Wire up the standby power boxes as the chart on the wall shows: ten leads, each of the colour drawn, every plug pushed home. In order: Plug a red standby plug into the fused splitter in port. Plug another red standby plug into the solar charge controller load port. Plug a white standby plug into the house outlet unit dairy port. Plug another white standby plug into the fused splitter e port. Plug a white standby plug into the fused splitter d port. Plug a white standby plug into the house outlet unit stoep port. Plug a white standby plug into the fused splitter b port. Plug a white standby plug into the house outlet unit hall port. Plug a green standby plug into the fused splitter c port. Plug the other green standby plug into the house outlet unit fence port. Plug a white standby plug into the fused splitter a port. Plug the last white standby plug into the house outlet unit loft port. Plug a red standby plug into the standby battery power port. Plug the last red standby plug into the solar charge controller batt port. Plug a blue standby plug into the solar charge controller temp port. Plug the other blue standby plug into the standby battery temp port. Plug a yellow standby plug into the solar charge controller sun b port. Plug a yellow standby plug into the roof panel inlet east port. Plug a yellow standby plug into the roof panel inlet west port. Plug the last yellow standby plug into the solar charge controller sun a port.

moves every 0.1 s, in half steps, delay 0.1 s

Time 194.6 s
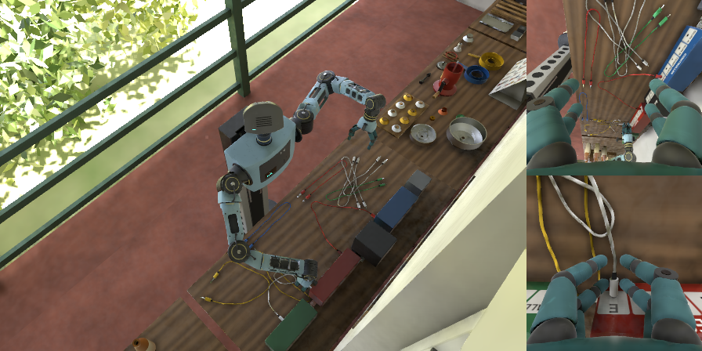C558 R527932376497600502568500573016t518483631i519516631m481516631r481484631e455861389 L600860526485596478582500443088t519552631i519448631m481448631r481552631e563830595

Rr500501500
R498500501
hold
hold
Rt500506500i500495500m500495500r500506500
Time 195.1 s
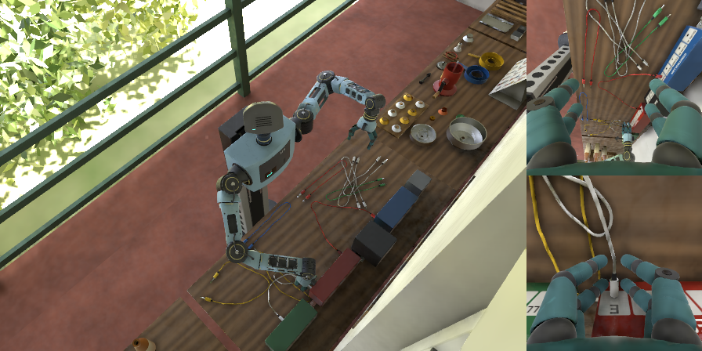C558 R527933376500600499570501571016t518484631i519516631m481516631r481484631e453861389 L600860526485596478582500443088t519552631i519448631m481448631r481552631e563830595

hold
Rt500506500i500495500r500506500
Rt500506500i500495500m500501500r500501500
Rt500506500i500495500m500500499r500500499
Rt500506500i500495500
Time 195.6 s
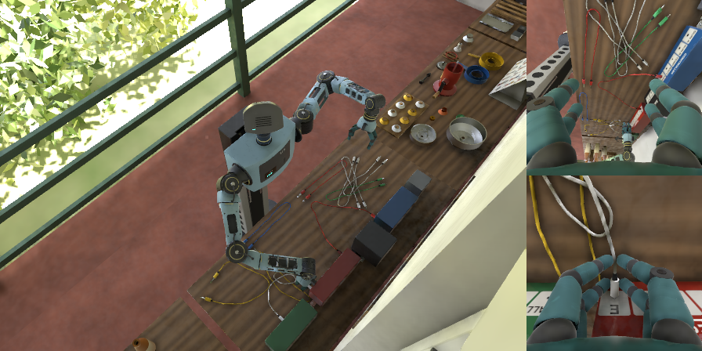C558 R527933376500600499570500571002t518492632i519511631m481514631r481487632e453861389 L600860526485596478582500443088t519552631i519448631m481448631r481552631e563830595

Rt500507499i500494499m500499500
Rt500505499i500492499m500501500
Rt500511495i500484493m500488496r500514495
Rt500520489i500472484m500475488r500526487
Rt500527482i500463474m500466479r500534478
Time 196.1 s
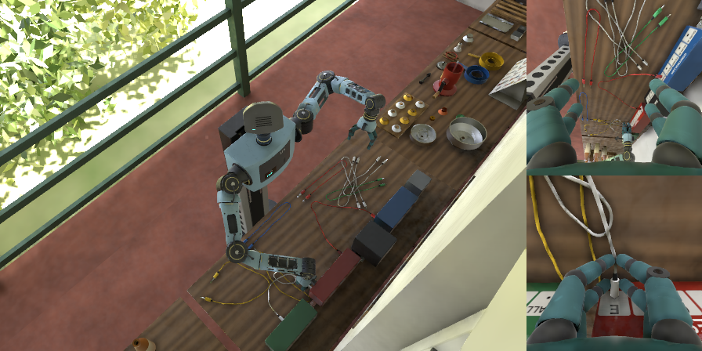C558 R527933376500600500570500571000t518494633i519510633m481513631r481489631e453861389 L600860526485596478582500443088t519552631i519448631m481448631r481552631e563830595

Rt500526483m500467480r500533479
Rm500468480
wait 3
R502500496
R504500492
R508498490
R513498487
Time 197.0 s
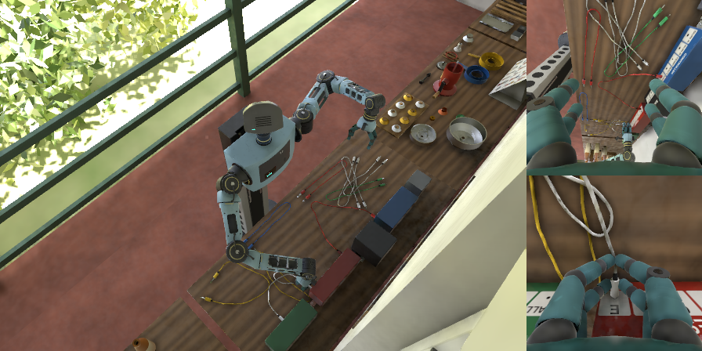C558 R527933376500600500570501571000t519495632i519508632m481512631r481490631e454861389 L600860526485596478582500443088t519552631i519448631m481448631r481552631e563830595

R514498486
R514500486
hold
R508500490
hold
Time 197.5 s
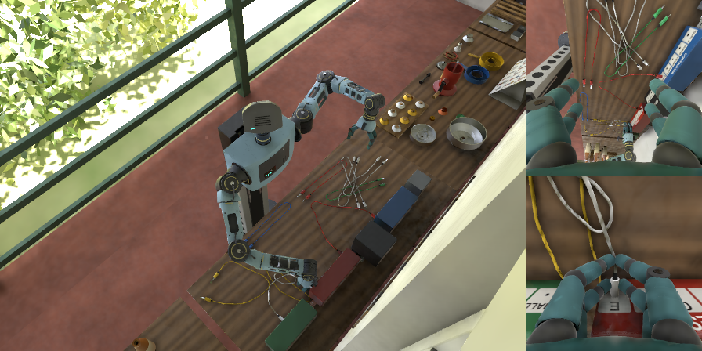C558 R528933375499600500570501571000t519495632i519508632m481512630r481490631e456861390 L599860526485596478582500443088t519552631i519448631m481448631r481552631e563830595

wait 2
R502500496t500525485i500466477m500469481r500532480 L505522504500492500500t500495500i500505500m500507500r500494500
R500500500t500510493i500481489m500483491r500517491 L508546509502482499500t500489500i500511500m500513500r500488500
R498500501t500479501i500515501m500514502r500485502 L511568517504456499500t500489500i500511500m500513500r500488500
R498496501t500459500i500539500m500537501r500461501 L511576519506432498500t500489500i500511500m500512500r500488500
R497486502t500458500i500546499m500542500r500457499 L509576520509410496500t500489500i500511500m500512500r500488500e451496523
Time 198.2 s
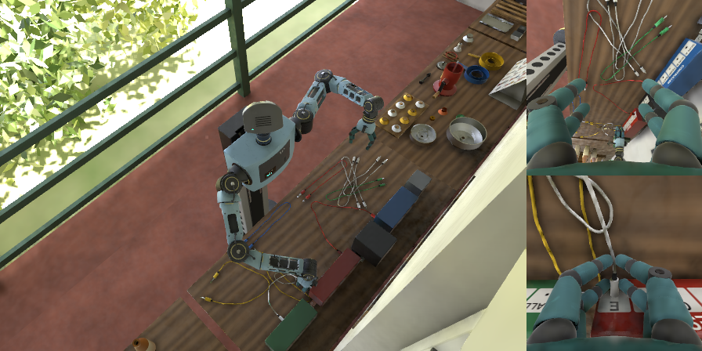C558 R528933375500600500570500571012t519484632i519513632m481517631r481484632e455861389 L601867528488597478590501456067t519541631i519458632m481459631r481541631e560830596

R490470507t500471497i500533498m500530498r500469498 L505570521509396496500t500489500i500511500m500512500r500488500e456496517
R476450521t500488498i500515498m500513498r500487498 L503564519511390498500t500488500i500511500m500512500r500488500
R457434533500498500500t500496499 L504560517510388501500t500487500i500512500m500512500r500488500
R429422541499488498500 L506560516511388502500t500494500i500512500m500505500r500495500
R401412540498476497500 L507560514509386503500t500495500i500506500m500505500r500495500
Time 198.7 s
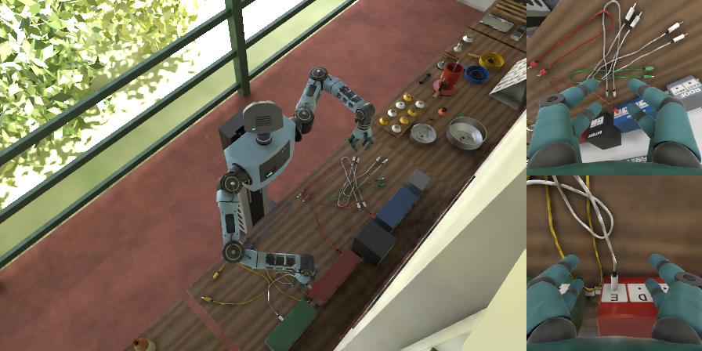C558 R524925378500600499570501572088t519448631i519552631m481552631r481448631e450858388 L604882532504598482596501527033t519523632i519474632m481476631r481524631e552828600

R384402528496454493500 L508560516509386503500t500498499i500502499m500502499r500498499e514496496
R375392514496434491500 L507560517509386506500t500493498i500507498m500508498r500491498
R375386504495418489500 L508560516507386507500t500499500i500502500m500501500r500499500
R375386500497410488500 L508560516506386508500t500496499i500507498m500505499r500494499
R375386497497406485500 L508562516504386509500t500502501i500499501m500499501r500501501
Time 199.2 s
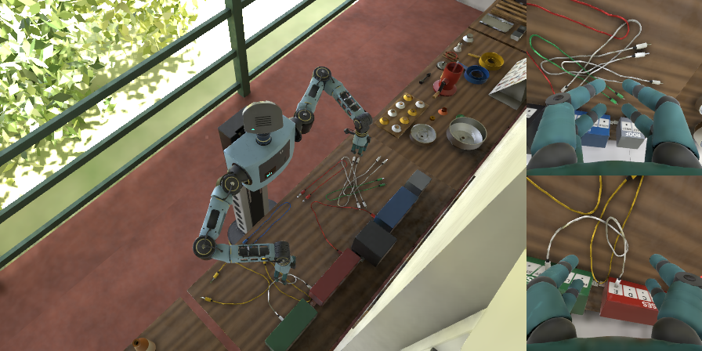C558 R502904382508600496537500593089t519447631i519552631m481552631r481448631e424846388 L606895535509599495547501588020t519518631i519481631m481481630r481519630e555826599

R377384496499404484500 L508562516501386509500e532508483
R377382496502404484500 L509562518499386510500e530510484
R379382495503404483500 L509562518499386510500i500499500e529514485
R379382495506410484500e420444592 L512560518497386509500e521512488
R383384494507420486500 L511562519496386508500
